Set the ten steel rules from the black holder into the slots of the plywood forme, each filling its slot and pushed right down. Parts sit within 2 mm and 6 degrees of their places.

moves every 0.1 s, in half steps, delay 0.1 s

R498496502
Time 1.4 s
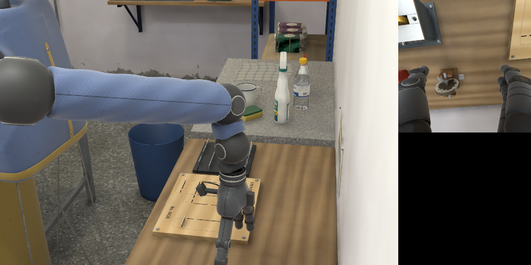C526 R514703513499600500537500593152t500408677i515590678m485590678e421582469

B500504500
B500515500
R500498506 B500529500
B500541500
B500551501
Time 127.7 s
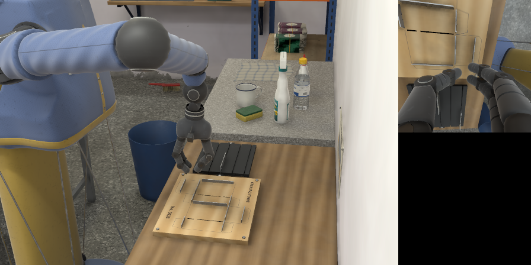C526 R490717636492600502402492520012t500482677i515517678m485516678e467585539

R566498573e549504567
R566498573e547504569
R564502573e545512569
R559508568e541520565
R544512551e530520548
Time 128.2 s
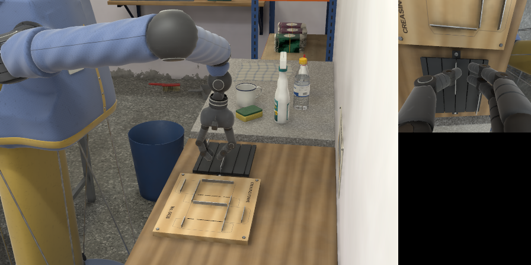C526 R508718656492600502403491521012t500482677i515517678m485517678e482587559

R526512530e516514525
R511506513
hold
hold
hold
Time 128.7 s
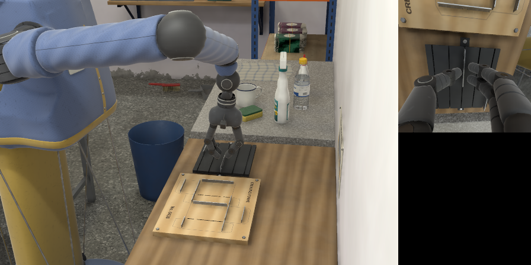C526 R514720661492600502403492521012t500482677i515517678m485517678e487589567

R498512506
R498526506
R498528504
R498524504
R498512502
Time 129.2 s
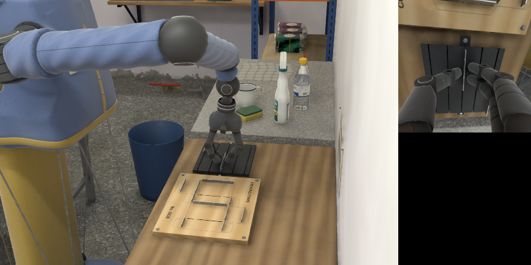C526 R514725662492600502403492521012t500482677i515517678m485517678e488592568

R498502502
Rt500504500i500495500m500494500
hold
Rt500505500i500495500m500494500
Rt500504501i500495500m500494500
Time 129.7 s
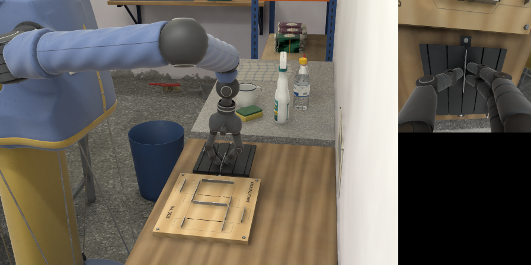C526 R514726662493600502403492521005t500486676i515513678m485512678e488594568

Rt500504501i500495500m500495500
Rt500504500i500495500m500499499
R498502502t500509496i500494497m500492496
Rt500518490i500487493m500485492
Rt500525485i500481489m500478489
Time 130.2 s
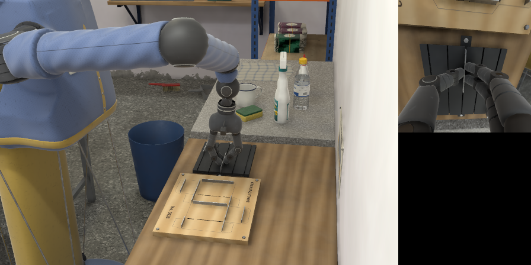C526 R514726662493600502403493521000t500489677i515509678m485509678e488594568

Ri500481490
R498494504t500523487i500481491
R498486504
R500476502
R504466500
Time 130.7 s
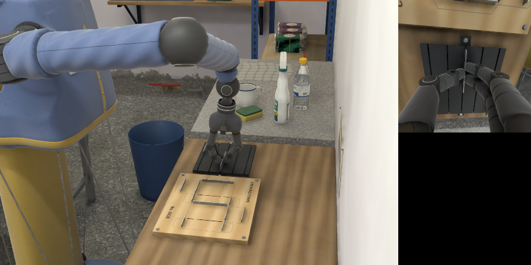C526 R514725662492600502403492521000t500491675i515509677m485509678e488593568

R512466499
R520474499
R518482499
Re500494504
hold
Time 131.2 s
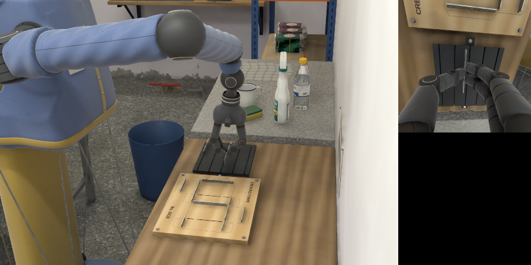C526 R518718661492600502403492521000t500491675i515509677m485509678e487589567

hold
hold
R495488486500510500500
R492478467500520500500
R483482435500536500500
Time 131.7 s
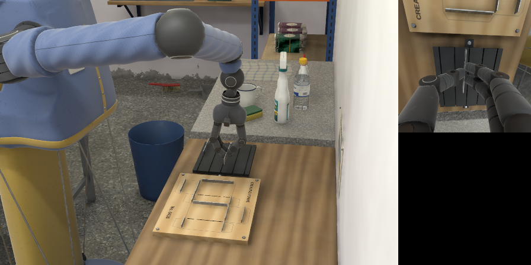C526 R517717659492600502404492526000t500491675i515509677m485509678e486588566

R473492408500552500500e445508404
R470498392500558500500e432512391
R470498390500562500500e426516393
R470498390500562502500e420518396
R470498390500562502500e415516402
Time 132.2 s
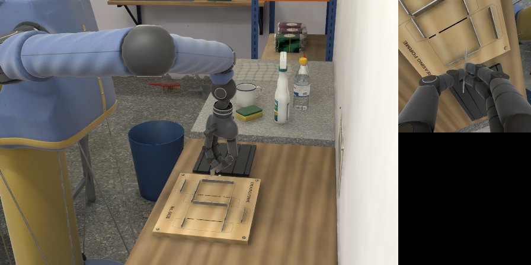C526 R510716632495600506429492570000t500491675i515509677m485509678e470589540

R470498390498562500500e409516404
R470498390498562500500e405516411
R470498390500562502500e404514421
R470498390500562502500
R472500392498560500500
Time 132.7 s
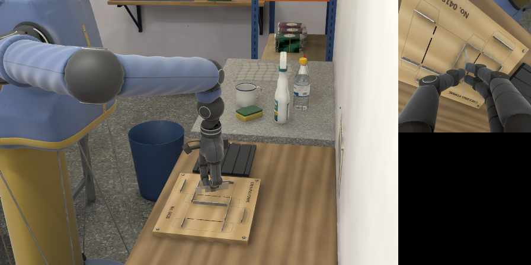C526 R502716600499600508481491598000t500491675i515509677m485509678e444593515

R473506402498556500500e412516446
R481512427498540500500e437514465
R489516457498524500500
R495514484498512500500
R498508498
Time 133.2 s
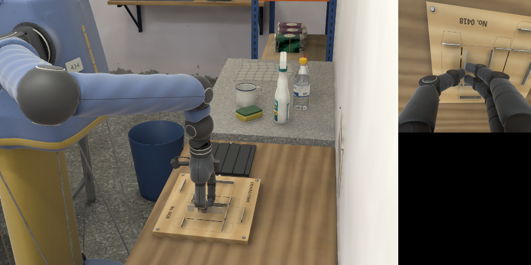C526 R497719580502600508520492598000t500491675i515509677m485509678e423597502

R498502502
hold
hold
hold
hold
R500498504
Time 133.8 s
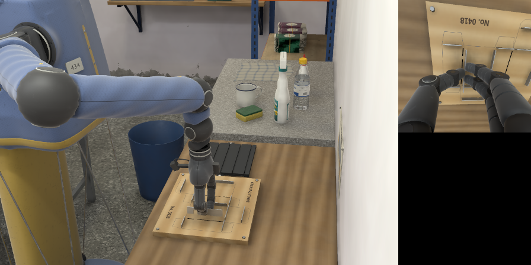C526 R497720579502600507521493598000t500491675i515509677m485509678e423598502

hold
R500496504
hold
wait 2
R496504498
R495510492
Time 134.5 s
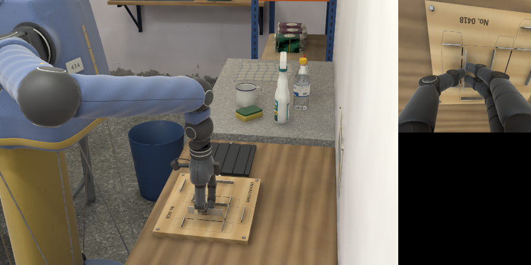C526 R497720580502600507520493598000t500491675i515509677m485509678e423598502

R496512494
R498508500
R498506502
R500504502
R500504502
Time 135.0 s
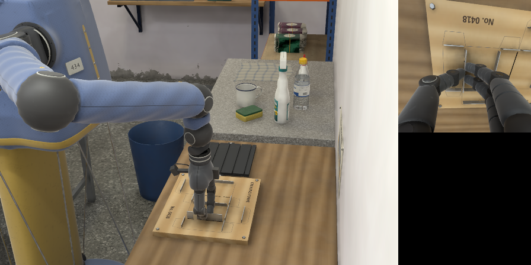C526 R496724578502600507520492598000t500491675i515509677m485509678e423600501

R498504502
R498504502
R498504502
hold
hold
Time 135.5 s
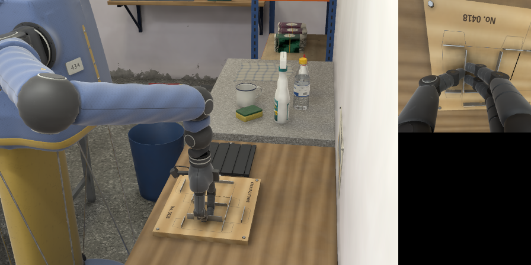C526 R496725578502600507520493598000t500491675i515509677m485509678e423601501

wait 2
R500500502t500518491i500485493m500484493
Rt500506497i500495498m500494498
R498498504t500499500i500501500m500501500
R498492504t500498500i500502500m500502500
R500480502t500497500i500503500m500503500
R500468502502500500500t500503499i500497499m500496499
